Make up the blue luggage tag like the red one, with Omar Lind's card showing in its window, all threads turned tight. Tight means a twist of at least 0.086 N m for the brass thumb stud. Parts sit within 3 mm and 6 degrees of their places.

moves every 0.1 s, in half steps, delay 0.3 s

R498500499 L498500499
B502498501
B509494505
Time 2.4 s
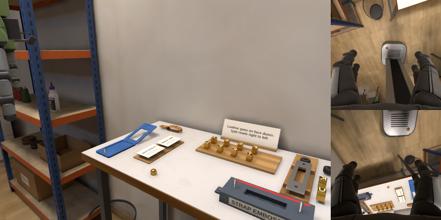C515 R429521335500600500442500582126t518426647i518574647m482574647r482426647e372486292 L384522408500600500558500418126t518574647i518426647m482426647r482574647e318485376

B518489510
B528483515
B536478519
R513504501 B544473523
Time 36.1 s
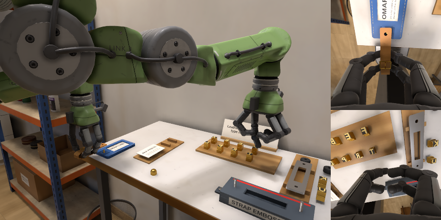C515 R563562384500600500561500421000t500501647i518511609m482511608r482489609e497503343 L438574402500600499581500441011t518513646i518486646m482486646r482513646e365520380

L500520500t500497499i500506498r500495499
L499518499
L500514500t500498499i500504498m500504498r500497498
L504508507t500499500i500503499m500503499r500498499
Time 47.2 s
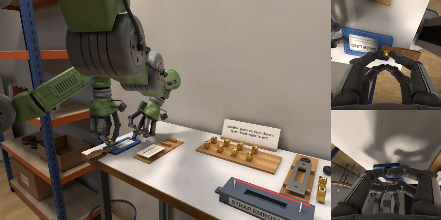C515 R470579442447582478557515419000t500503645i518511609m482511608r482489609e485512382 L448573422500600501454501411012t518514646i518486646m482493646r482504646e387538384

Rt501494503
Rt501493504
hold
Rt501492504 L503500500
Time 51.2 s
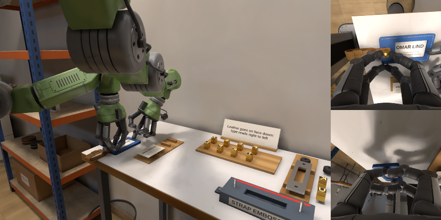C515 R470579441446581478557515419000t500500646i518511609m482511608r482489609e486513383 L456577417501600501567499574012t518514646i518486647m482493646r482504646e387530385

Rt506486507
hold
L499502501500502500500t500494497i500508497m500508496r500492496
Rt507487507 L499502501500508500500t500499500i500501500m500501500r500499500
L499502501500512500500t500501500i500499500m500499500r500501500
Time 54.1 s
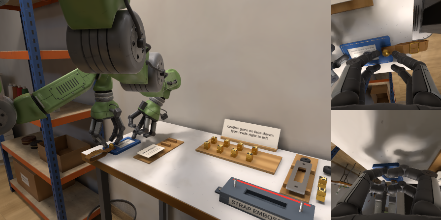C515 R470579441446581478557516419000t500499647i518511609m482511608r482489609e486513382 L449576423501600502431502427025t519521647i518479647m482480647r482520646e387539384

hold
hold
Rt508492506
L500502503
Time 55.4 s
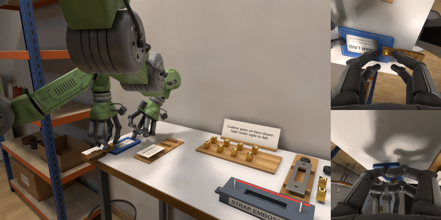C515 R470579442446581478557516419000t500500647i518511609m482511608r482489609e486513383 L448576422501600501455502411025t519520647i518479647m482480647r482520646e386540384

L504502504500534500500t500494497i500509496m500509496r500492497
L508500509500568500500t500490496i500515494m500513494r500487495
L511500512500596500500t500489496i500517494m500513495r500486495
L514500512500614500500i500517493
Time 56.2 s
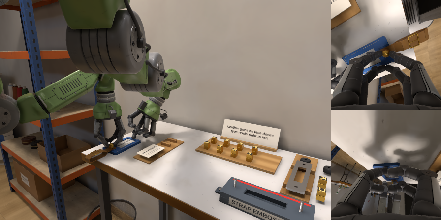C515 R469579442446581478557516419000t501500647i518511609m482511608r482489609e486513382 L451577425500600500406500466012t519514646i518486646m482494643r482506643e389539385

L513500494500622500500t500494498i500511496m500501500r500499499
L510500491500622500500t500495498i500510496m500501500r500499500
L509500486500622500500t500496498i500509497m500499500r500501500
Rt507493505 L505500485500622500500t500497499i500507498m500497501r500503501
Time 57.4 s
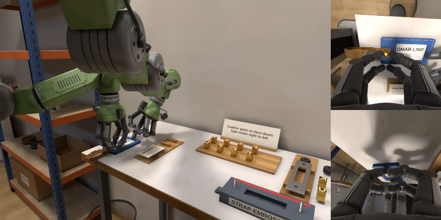C515 R470579442446581478557516419000t500500647i518511609m482511608r482489609e486513383 L455577418500600500567499574013t519515646i518486646m482492644r482509644e387531385

Lt500492497i500511496m500503499r500497499
Rt507493504 Lt500494497i500508497m500499500r500501500
L500500500500500500500t500496498i500505498
L499500501500506500500t500498500i500502500
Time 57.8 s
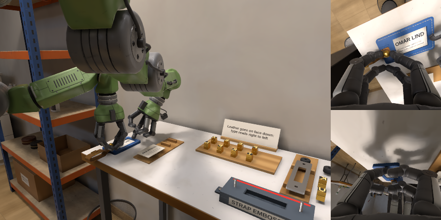C515 R470579442446581478557516419000t500500647i518511609m482511608r482489609e486513383 L454577417501600500587499549013t519515647i518486647m482494643r482507644e385529385

L499500501500512500500t500500501i500499500m500501500r500499500
Rt506494505 L499500501499512501500t500501500m500499500r500501500
L500502500499504501500t500502500i500499500
Rt506495505 L504500502500474500500i500498500m500498500r500502500
L508498506500440500500t500505500i500495500m500493501r500506501
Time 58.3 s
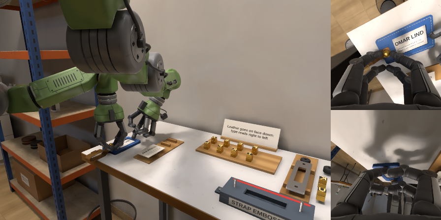C515 R469579442446581478557516419000t501500646i518511609m482511608r482489609e486513382 L454577417501600500590499544015t519516647i518485647m482493644r482508644e385529384

L511496509500412500500t500504500m500490502r500508502
L512496513500396500500t500502499m500491502r500508502
L509498516500390500500m500493502r500506502
L505500517499388499500r500504501
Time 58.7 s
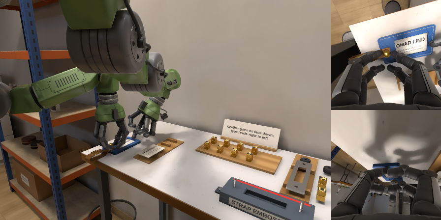C515 R470579442446581478557516419000t500500647i518511609m482511608r482489609e486513383 L454577417500600500580500560020t519519647i518483647m482490644r482511644e386530385

Rt507494504 L502500517499390499500r500503501
L499500517500390500500
L496500517500388500500m500499500
L492500515500388500500
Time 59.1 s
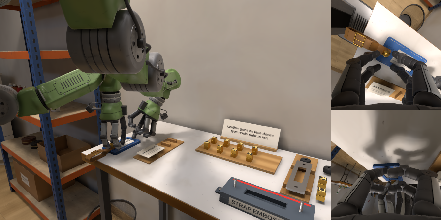C515 R470579442446581478557516419000t500500647i518511609m482511608r482489609e486513383 L456576421501600500504500600025t519521646i518480647m482481646r482519646e389533386

L491500514500390500500
Rt506495504 L488500511500390500500
L485502508499388499500
L484502506499388499500
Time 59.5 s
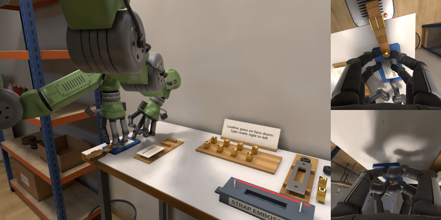C515 R469579442446581478557516419000t500500647i518511609m482511608r482489609e486513382 L455576424501600501430500571025t519521646i518480647m482480647r482520647e391536387

L483500502499390501500
L485500498500390500500
L485500495500390500500
L488500492500392500500
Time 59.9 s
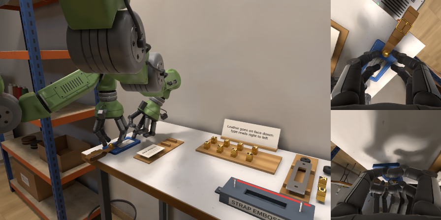C515 R470579442446581478557516419000t500500647i518511609m482511608r482489609e486513382 L452576425501600501400501498025t519521646i518480647m482480647r482520647e390538386

L489500491500402500500
L492502491499420499500
Rt506496504 L496500496499452499500
hold
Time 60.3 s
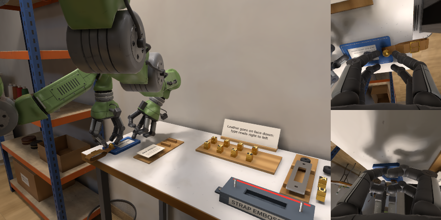C515 R470579442446581478557516419000t500500646i518511609m482511608r482489609e486513382 L449576424500600501431501428025t519521646i518480647m482480647r482520647e388540385

hold
hold
L500506500499500501500t500496500i500506500m500505500r500494500
L499508499
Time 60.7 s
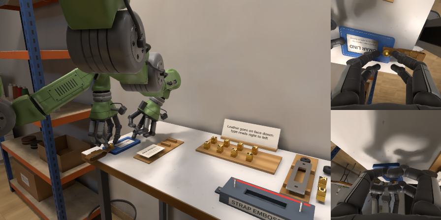C515 R470579442446581478557516419000t500500647i518511609m482511608r482489609e486513383 L448576423501600501455501411025t519521646i518480647m482480647r482520647e387541384

Rt507496504 L500506500499500501500t500496500m500505500
L501502501499506501500t500499500i500503499m500501500r500498499
L504500504500534500500t500497499i500508497m500506498r500494498
L507500507500568500500t500492497i500513494m500511495r500488495
L511500509500598500500t500489496i500517493m500515494r500485494
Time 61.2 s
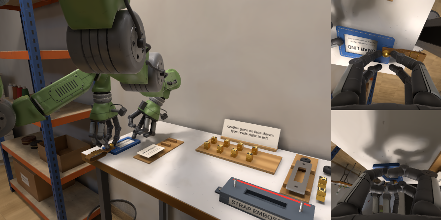C515 R470579442446581478557516419000t500500647i518511609m482511608r482489609e486513383 L448577423500600500455500411017t519517646i518484647m482484647r482515647e387541384

L514500509500614500500t500491496
L517500507500620500500t500490496i500518493m500508497r500492497
L518500502500622500500
L517500498500622500500t499491497i500517493m500507497r500493497
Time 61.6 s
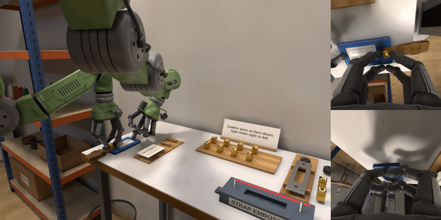C515 R469579442446581478557516419000t500500646i518511609m482511608r482489609e486513383 L449578424500600500421500438013t519515646i518486646m482493643r482506643e388540385

L517500495500622500500i500516494m500506498
L516500491500622500500t500492497i500515494m500505498r500494498
L513500488500622500500t500493497i500514494m500504498r500496498
L511500485500622500500t500494498i500512496m500503499r500497499
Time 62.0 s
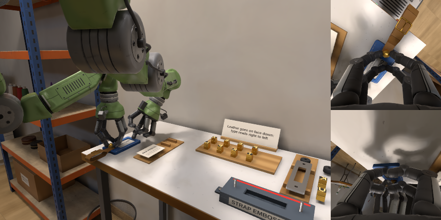C515 R470579442446581478557516419000t500500647i518511609m482511608r482489609e486513383 L453578425500600500402500522012t519514646i518486646m482493643r482505643e391538387

L507500483500622500500i500511496m500502499r500498499
L504500483500622500500t500495498r500499499
L499500484499622499500i500510497m500501500
L495500483499622499500i500509497r500499500
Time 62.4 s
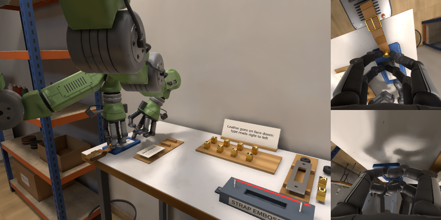C515 R470579442446581478557516419000t500500647i518511609m482511608r482489609e486513383 L456578423500600500455500590013t518515646i518486646m482493643r482506644e391536387

L492500485500618500500
L491500490500606500500i500510496
L490500492500588500500
Re499510496 L494500497500552500500e488480495
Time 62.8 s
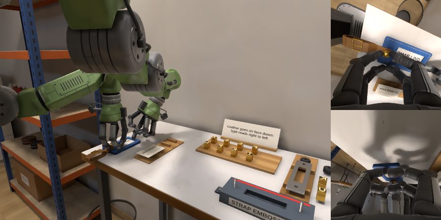C515 R470579442446581478557516419000t500500647i518511609m482511608r482489609e486513383 L456578419500600500531500595013t518515646i518486647m482492644r482506644e389533386

L499500499500520500500t500496499i499509497m500500499r500499500
hold
Li499509497
Lt500497499i500507498m500500501r500500499
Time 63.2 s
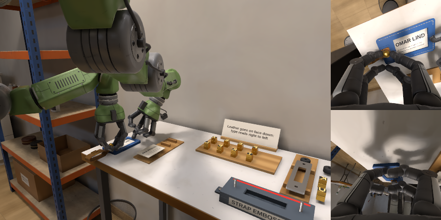C515 R470579442446581478557516419000t500500647i518511609m482511608r482489609e486513383 L454578417500600500586500552013t518515646i518486647m482492644r482506644e386530385

L500500500500506500500t500499499i500502499m500501500r500500499
L500500500500510500500t500501500i500499500m500499500r500501500
L500500500500512500500t500501500i500499500r500502501
L500500500500504500500t500502500i500498500m500498500r500502501
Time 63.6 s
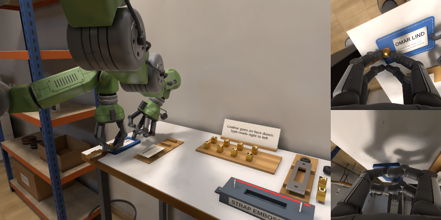C515 R469579442446581478557516419000t500500647i518511609m482511608r482489609e486513382 L454577417500600500588500548014t519515646i518486647m482491644r482506644e386529385

L503498503500474500500t500503500m500497500r500503500
L508496506500440500500t500504500i500495500m500494501r500507501
L511496509500412500500t500502500m500492501r500510501
L511496512500396500500t500501500i500497499m500493502r500509501
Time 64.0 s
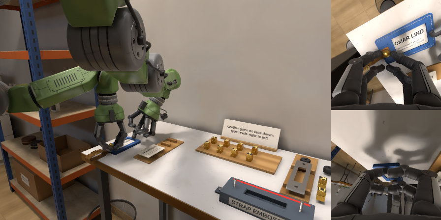C515 R470579442446581478557516419000t500500647i518511609m482511608r482489609e486513382 L454577417500600500590500543017t519517646i518484647m482491644r482508645e385529385

L511498515500390500500m500495502r500506501
L506500516500390500500m500497501
Rt507497504 L502500517500390500500m500498501r500502501
L500500518500388500500
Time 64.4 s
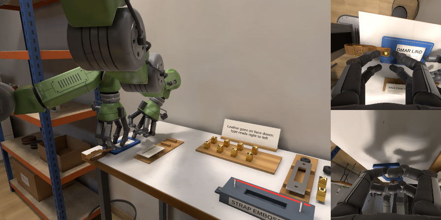C515 R470579442446581478557516419000t500500647i518511609m482511608r482489609e486513382 L456576418500600500552500585025t519520646i518479647m482483645r482517646e388531386

L496500517500388500500
Rt507496504 L492500515500388500500
L489500512500390500500
L488500511500390500500
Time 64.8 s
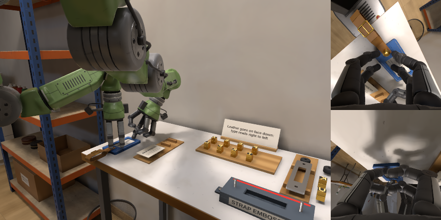C515 R470579442446581478557516419000t500500647i518511609m482511608r482489609e486513382 L456576422500600500474500597025t519520646i518479646m482480647r482520647e391534387

L485500508500388500500
L484500506500388500500
L483500502500388500500
L485500498499390501500
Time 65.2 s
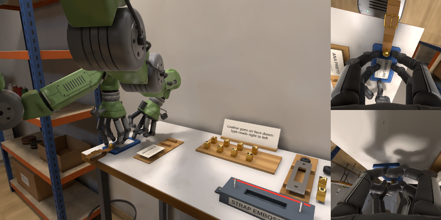C515 R470579442446581478557516419000t500501647i518511609m482511608r482489609e486513382 L454576425500600501408500538025t519520646i518479646m482480647r482520647e391536387

L485502495499390501500
Rt507495504 L488502492500392500500
L489500491501402501500
L492500491501420501500
